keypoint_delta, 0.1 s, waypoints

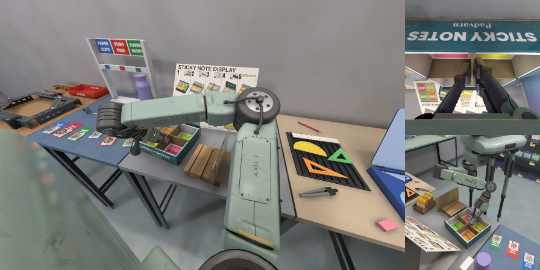R -169 390 434, 27 79 55, -90 0 43, 9. Base. Camera 443, 0 64 77, 100 0 0

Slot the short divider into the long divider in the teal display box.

R500498500508502495493502502 B500500500
